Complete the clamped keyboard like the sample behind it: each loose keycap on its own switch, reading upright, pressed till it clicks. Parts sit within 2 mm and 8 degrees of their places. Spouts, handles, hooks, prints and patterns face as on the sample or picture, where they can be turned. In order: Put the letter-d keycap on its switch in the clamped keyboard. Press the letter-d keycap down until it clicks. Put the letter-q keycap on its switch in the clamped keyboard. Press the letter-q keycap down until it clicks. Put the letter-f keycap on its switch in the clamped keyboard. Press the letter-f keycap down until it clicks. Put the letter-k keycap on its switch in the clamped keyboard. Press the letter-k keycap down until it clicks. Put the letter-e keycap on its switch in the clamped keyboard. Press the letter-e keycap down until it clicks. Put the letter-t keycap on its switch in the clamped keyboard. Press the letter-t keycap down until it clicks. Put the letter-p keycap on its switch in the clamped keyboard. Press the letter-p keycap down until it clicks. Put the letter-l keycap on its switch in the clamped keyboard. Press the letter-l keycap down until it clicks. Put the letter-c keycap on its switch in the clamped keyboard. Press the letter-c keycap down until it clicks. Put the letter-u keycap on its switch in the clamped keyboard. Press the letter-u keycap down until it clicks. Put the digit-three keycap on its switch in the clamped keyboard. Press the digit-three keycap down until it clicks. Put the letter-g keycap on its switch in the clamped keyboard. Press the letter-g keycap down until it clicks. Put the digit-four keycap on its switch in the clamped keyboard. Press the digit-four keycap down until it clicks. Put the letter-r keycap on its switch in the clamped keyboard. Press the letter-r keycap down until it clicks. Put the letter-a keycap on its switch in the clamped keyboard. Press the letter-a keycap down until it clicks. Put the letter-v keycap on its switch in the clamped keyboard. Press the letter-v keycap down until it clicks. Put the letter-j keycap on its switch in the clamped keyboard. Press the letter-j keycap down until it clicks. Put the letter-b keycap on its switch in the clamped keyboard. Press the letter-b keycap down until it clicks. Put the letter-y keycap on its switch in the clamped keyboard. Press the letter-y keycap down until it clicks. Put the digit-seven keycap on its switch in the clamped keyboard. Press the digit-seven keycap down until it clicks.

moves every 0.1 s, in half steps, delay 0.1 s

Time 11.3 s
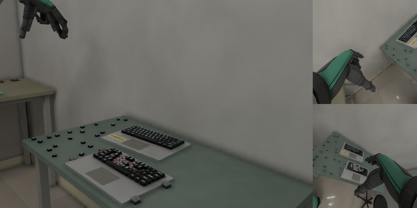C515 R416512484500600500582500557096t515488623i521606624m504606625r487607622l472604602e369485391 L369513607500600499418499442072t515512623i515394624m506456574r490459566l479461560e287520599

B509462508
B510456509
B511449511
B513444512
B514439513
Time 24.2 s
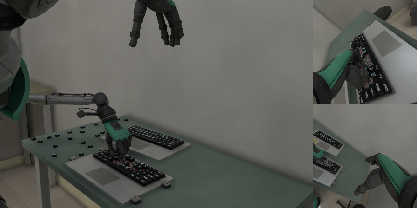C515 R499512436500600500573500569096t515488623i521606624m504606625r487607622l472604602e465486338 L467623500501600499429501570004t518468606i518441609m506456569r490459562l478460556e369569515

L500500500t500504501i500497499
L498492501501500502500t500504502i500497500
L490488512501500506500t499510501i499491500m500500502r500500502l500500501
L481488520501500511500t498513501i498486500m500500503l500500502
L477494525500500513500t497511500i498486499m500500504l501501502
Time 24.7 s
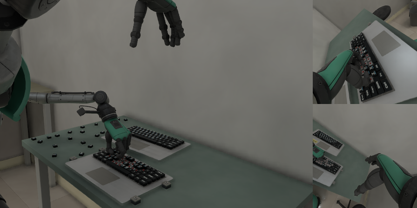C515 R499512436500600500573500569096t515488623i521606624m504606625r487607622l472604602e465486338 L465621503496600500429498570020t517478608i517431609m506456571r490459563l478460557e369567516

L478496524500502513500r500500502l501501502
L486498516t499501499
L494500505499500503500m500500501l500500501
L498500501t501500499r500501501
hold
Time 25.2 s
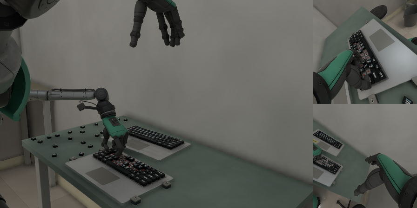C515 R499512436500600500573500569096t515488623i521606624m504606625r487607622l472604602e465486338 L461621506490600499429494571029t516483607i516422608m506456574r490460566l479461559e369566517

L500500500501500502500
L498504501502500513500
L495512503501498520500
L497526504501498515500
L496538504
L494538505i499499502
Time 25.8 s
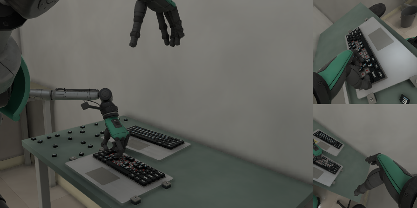C515 R499512436500600500573500569096t515488623i521606624m504606625r487607622l472604602e465485338 L461623506481598499430487570028t516483607i517424605m506456574r490460566l479461559e374565515

L490534507i498498505
Li498497506
Li498496507
L490528507t500498500i498499506
L494506505t500495500i499502505e501490506
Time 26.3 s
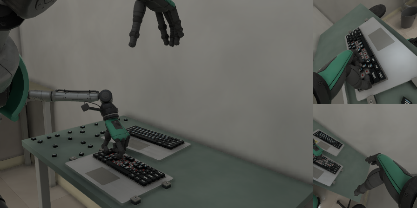C515 R499512435500600500573500569096t515488623i521606624m504606625r487607622l472604602e465486338 L461623506483598498430489570028t516483607i517425603m506456574r490460566l479461559e373566515

L494484505t501495500
L493478508t501496500i500504502
L487474513502502499500t501497500i501505500
L468476531500502496500
L451480551501502493500
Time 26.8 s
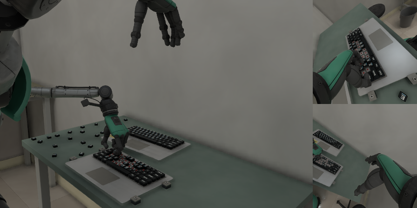C515 R499512436500600500573500569096t515488623i521606624m504606625r487607622l472604602e465486338 L459618509481598500430487570020t517477607i517429608m506456574r490460566l479461559e369563519

L437488567499504489500t500501500
L429494577498504487500t500500499i500502499m500500499r500500499l500500499
L424498582498504487500t500500499i499500500m499500500r499500500l500500501
L424500582498504487500i500501500m500500499l501500500
L429508577499504489500t500499500i500499500m500500501r500500501l500500501e443488510
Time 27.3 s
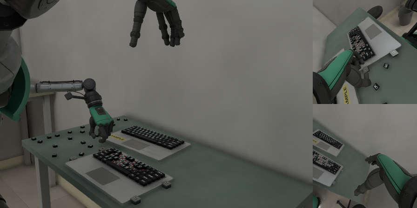C515 R499512436500600500573500569096t515488623i521606624m504606625r487607622l472604602e465486338 L441616528492600499431495573018t517477606i517431607m506457574r490460566l479461559e350562523

L433518573499504489500
L447530560500504491500i500499500
L462538541499502494500
L479532521
L491524509
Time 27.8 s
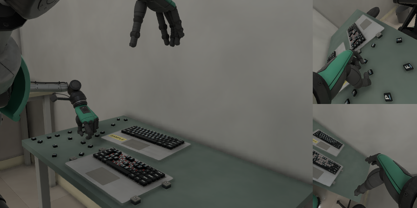C515 R499512436500600500573500569096t515488623i521606624m504606625r487607622l472604602e465486338 L428622543500600499433501574018t517476606i517430607m506457575r490460566l478461560e343562524

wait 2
L500500500
hold
Lt500498500i500503500
L501504497500502500500t500496500i500505500
L502510495t501496500
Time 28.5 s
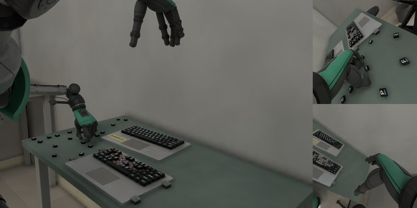C515 R499512436500600500573500569096t515488623i521606624m504606625r487607622l472604602e465486338 L427625544500600499433501575016t517475606i517432608m506457575r490460566l478461560e343563523

L502510495t501497500i501505500
Lt501498500i501505500
Lt500498500i501505500
Lt499497500i500505500
Lt499497500i500505500
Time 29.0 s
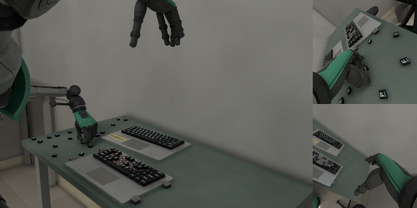C515 R499512436500600500573500569096t515488623i521606624m504606625r487607622l472604602e465486338 L427627543500600499434501575008t518470606i518439608m506457575r490460566l478461560e344563523

Lt500497500i500505500
Lt500499500i500501500
Lt501499499i501502498m500500498r500500498l501500499
Lm500500497r500500497l501500497
Lt500498499i500504498m500500497
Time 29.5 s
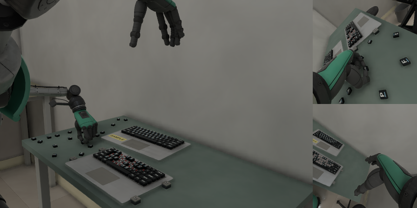C515 R499512436500600500573500569096t515488623i521606624m504606625r487607622l472604602e465486338 L427627543500600499434501575005t518468606i519442608m506456574r490460565l479461559e344563523

L500494500500498500500i500503499m500500497r500499498
L501482497500496500500r500499498l500499498
L511468490500486500500
L527452478500466500500
L540452463500446500500
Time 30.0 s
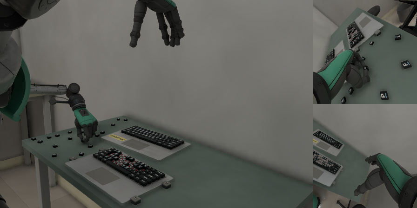C515 R499512436500600500573500569096t515488623i521606624m504606625r487607622l472604602e465486338 L429622542500600499428501569004t518468607i518441608m506456570r490459562l479460556e340562523

L552468452500430500500
L557486448500424500500
L558496447500422500500
L558500447499422498500
L558500447501424497500
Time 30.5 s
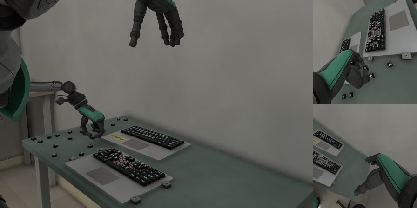C515 R499512436500600500573500569096t515488623i521606624m504606625r487607622l472604602e465486338 L443616529500600500401500511004t518468607i518441608m506456570r490459562l479460556e337563523

L558500449502424499500
L558502451502422499500
L555506453502426499500
L547512459502436499500e576538465
L536518469502452499500
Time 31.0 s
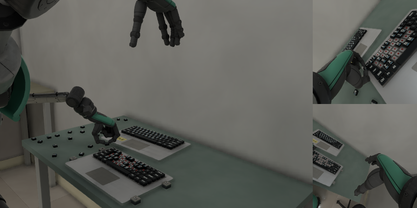C515 R499512436500600500573500569096t515488623i521606624m504606625r487607622l472604602e465486338 L458617516501600500416501446004t518468607i518441608m506456570r490459562l479460556e354574515

L522520480501470502500
L509518491501484502500
hold
hold
hold
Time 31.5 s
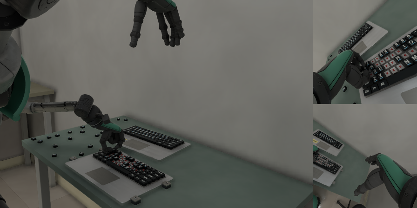C515 R499512436500600500573500569096t515488623i521606624m504606625r487607622l472604602e465485338 L462621512501600502428502430004t518468607i518441608m506456570r490459562l479460556e360577512

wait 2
L499504498
L499508498500498500500
L499512498
L500512500
L500508500
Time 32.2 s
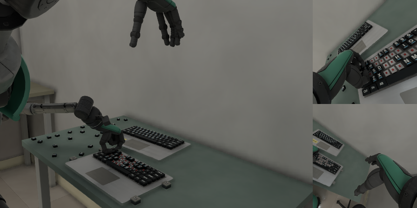C515 R499512436500600500573500569096t515488623i521606624m504606625r487607622l472604602e465485338 L462623512500600502429501430004t518468607i518441608m506456570r490459562l479460556e360578511

hold
hold
Lm500500499
L500506500t500499500i500501500m500500499
Lt500501500i500499500m500500501
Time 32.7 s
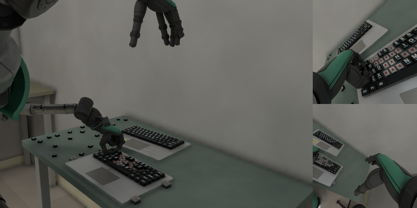C515 R499512436500600500573500569096t515488623i521606624m504606625r487607622l472604602e465485338 L462623512501600502429502430004t518468607i518442608m506456569r490459562l479460556e360578511

Lt500502500i500498500m500500501
L500498500t500503500i500497500
L496492497t500503500i499496501
L488488490494500501500t500505501i499492501r500500501l500500501
L480488481487500502500t499509499i498488500m500500502r500500502l500500502
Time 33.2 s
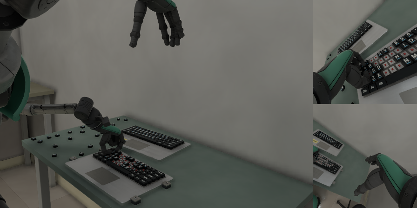C515 R499513436500600500573500569096t515488623i521606624m504606625r487607622l472604602e465485338 L462622512501600501429501430010t518472607i518438607m506456570r490459562l479460556e359578511

L475492477485500501500t498511501i498486500
L476496478487500500500t498509501m500500503r500500502l500500502
L485500487t499504500r500500502
Lm500500502
L500500500l500501501
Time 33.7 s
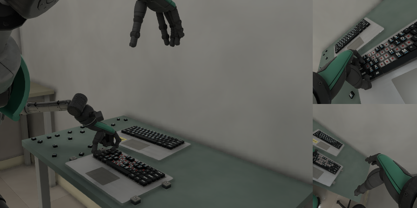C515 R499512436500600500573500569096t515488623i521606624m504606625r487607622l472604602e465485338 L456621507500600491429494430029t516483607i516423608m506457574r490459565l478460559e355578512

hold
L499500498496500502500
L498504496487500502500
L497510495480498501500
L496526496485498501500
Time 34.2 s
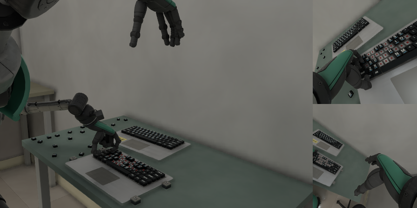C515 R499512436500600500573500569096t515488623i521606624m504606625r487607622l472604602e465485338 L456622506500599483429488430029t516483607i516423607m506457574r490459566l478461559e354578511

L494538496
L493538495
Li499497504
hold
L493532495i499497506
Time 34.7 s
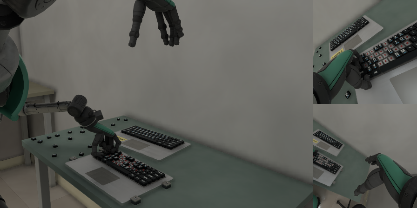C515 R499512436500600500573500569096t515488623i521606624m504606625r487607622l472604602e465485338 L456623506503598483429489430028t516483607i517424604m506457574r490459566l478461559e353579511

L493528495t501496499i499499505
L496506496t501494499i500502504
L498484501t501495500e510488511
L500476509i500504502
L498472523t500499500i500505500
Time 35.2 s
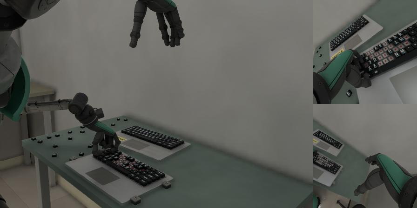C515 R499513436500600500573500569096t515488623i521606624m504606625r487607622l472604602e465486338 L456620507500598481430486430022t517478606i517426607m506457574r490459566l478461559e354578512

L491476549t500499500i500504500
L479480575t500502500i500501500
L456488591500502500500t500500499i500502500m500500498r500500499l501500499
L431494592504506500500t500501500i500501500m500499500r500500501l501500500
L409498574513512498500t500499500i500502500m500500499r500500499l500500499
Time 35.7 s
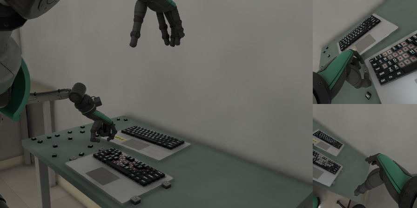C515 R499512436500600500573500569096t515488623i521606624m504606625r487607622l472604602e465486338 L447616526499598482428487432020t517478606i517430607m506456573r490459565l479461559e344572517

L392498553519518497500t500499500i500500501m500500501r500500501l500500501e382452514
L381500530519520497500i500502500r499500500l500500501e372436507
L378502515518518496500t500499500i500499500r500500501e373422496
L381512503514514497500e385410488
L387520498511510499500i500499500
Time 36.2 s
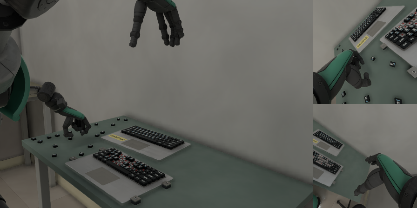C515 R499512436500600500573500569096t515488623i521606624m504606625r487607622l472604602e465485338 L416617535501600498418500443018t517476606i517430608m506456574r490459566l479461560e311554518

L406530495504506500500
L430534494
L461530497500502500500
L482524500
L494514501
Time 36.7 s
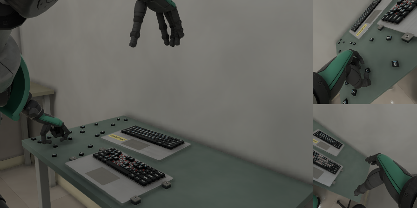C515 R499512436500600500573500569096t515488623i521606624m504606625r487607622l472604602e465485338 L400624533501600501416502446018t517476606i517430608m506456574r490459566l479461560e302540516

L497504499
hold
hold
L501504502t500497500i500503500
L502510504500498500500t501495500i501505500
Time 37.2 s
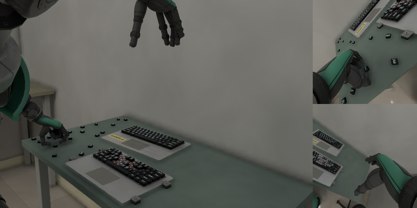C515 R499512436500600500573500569096t515488623i521606624m504606625r487607622l472604602e465485338 L400625534501600501416501445017t517476606i517431608m506456574r490459566l479461560e302541515

L501510502
Li501505500
Lt500498500i500505500
Li500505500
Lt500498500i500505500
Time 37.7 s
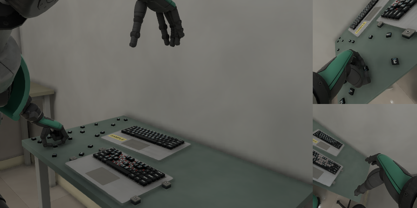C515 R499512436500600500573500569096t515488623i521606624m504606625r487607622l472604602e465485338 L400627534501600501417501445008t517470606i518439608m506456574r490459566l479461560e302542515

Lt500497500i500505500
Lt500496500i500505500
Lt500499500i500501500
L500498500t501499499i501502498m500500499r500500499l500500499
L504490500m500500497r500500497l500500498
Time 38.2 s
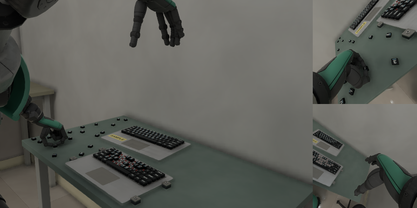C515 R499512436500600500573500569096t515488623i521606624m504606625r487607622l472604602e465485338 L400626534501600501417501445005t517469607i518442608m506456574r490459566l479461560e302542515

L513476500t500498499i500504499l500500497
L540462500i500503499m500500497r500500497
L570456497500498500500
L596462495500496500500
L615472493500494500500m500500499l500499499
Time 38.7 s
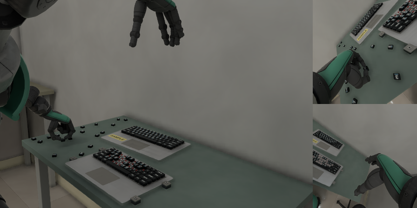C515 R499512436500600500573500569096t515488623i521606624m504606625r487607622l472604602e465485338 L414618533501600501417501444004t518468607i518442609m506456570r491460562l478461557e309552517

L623486486500490500500
L624496479500486500500e625584501
L622498467502484499500e631566494
L617500458502484499500e628552484
L610500443502486499500e624540475
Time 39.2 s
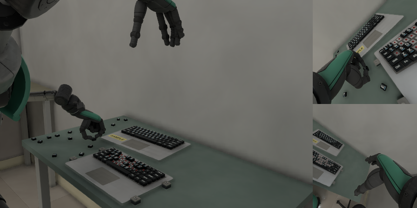C515 R499512436500600500573500569096t515488623i521606624m504606625r487607622l472604602e465485338 L447616526500600500425501434004t518468607i518442609m506456569r491459562l478460556e342574516

L601500430502490499500e614530468
L585502416502494499500e598522463
L569504408
L544510413
L525516428
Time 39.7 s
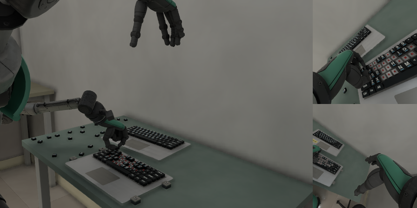C515 R499512436500600500573500569096t515488623i521606624m504606625r487607622l472604602e465485338 L467617507500600501428501431004t518468607i518442609m506456569r491459562l478460556e364579509

L513520454
L506518477
L500512491
hold
hold
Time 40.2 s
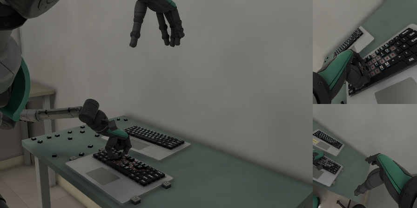C515 R499512436500600500573500569096t515488623i521606624m504606625r487607622l472604602e465485338 L469621498501600502428502431004t518468607i518442609m506456569r491459562l478460556e369582503

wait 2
L500502500497504499500
L500506500496506497500
L500510500
L500512500
L500508500499500498500
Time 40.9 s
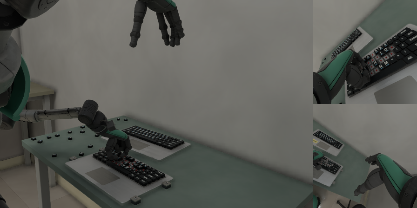C515 R499512436500600500573500569096t515488623i521606624m504606625r487607622l472604602e465485338 L470622498502600500426501433004t518468607i518442609m506456569r491459562l478460556e368582503

hold
hold
hold
L500504500t500499500i500501500
Lt500501500i500499500
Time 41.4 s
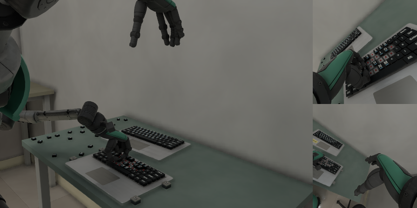C515 R499512436500600500573500569096t515488623i521606624m504606625r487607622l472604602e465485338 L470623498503600499426502433004t518468607i518442608m506456569r491459562l478460556e367582503

L500502500t500502500i500498500
L498496501t500503500i500498500
L497488499t500503500i500497500
L489486492496500502500t500506500i499493500m500500502r500500501l500500501
L478488482491500504500t499510499i498488499m500500503r500500502l500500502
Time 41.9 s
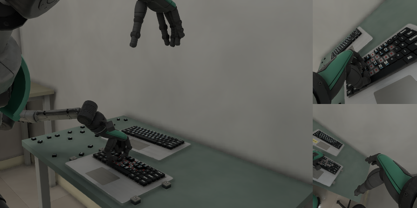C515 R499512436500600500573500569096t515488623i521606624m504606625r487607622l472604602e465485338 L469621497502600498426501433011t518472607i518437608m506456570r491459562l478460556e367582504

L473494477488500504500t498512502i498485499m500500504l501501503e485500505
L476496478488500504500t498508500r500500502
L485498487t499504500r499500502
Lm500500501l500500501
L499500498
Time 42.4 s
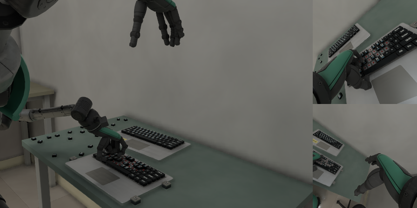C515 R499512436500600500573500569096t515488623i521606624m504606625r487607622l472604602e465485338 L464620492500600491426494433030t516484607i516422608m506456574r490460566l479461560e364583504

Lr500500501
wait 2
L498506496487500502500
L497512495477498503500
L496528496483498502500
L496538496
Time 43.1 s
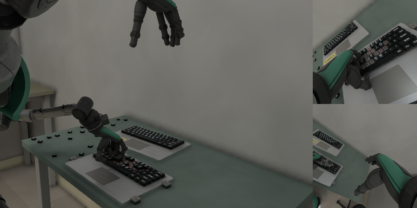C515 R499512436500600500573500569096t515488623i521606624m504606625r487607622l472604602e465485338 L463622492500598481427487433030t516484607i516423606m506456574r490460566l479461560e363584504

L495538494
Li499499505
Li499498506
Li499498507
L494528492t500498500i499500506
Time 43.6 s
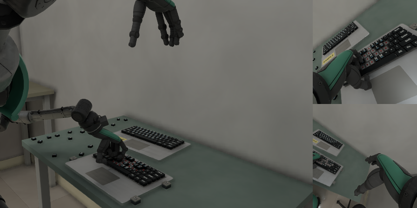C515 R499512436500600500573500569096t515488623i521606624m504606625r487607622l472604602e465485338 L464623492502598483427490432029t516484607i517425603m506456574r490460566l479461560e362584503

L495506494t501495500i500502505
L496484496i500503504
L495476503496506506500t501495500
L492472515499514503500i500505500
L477476538504528500500
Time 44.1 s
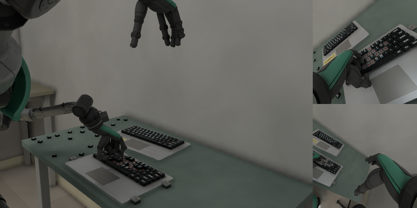C515 R499513436500600500573500569096t515488623i521606624m504606625r487607622l472604602e465485338 L463619492499598481425486435022t517478607i517427608m506456574r490460566l479461560e362583504

L462480559508544498500
L451488578510560497500t500499500i500501500e427456556
L443496588509568496500t500501500
L440498594510572493500t500501499i501502499m500500499r500500499l500500499
L440498594509572491500t500499500i500500499m499500500r500501500l501500500
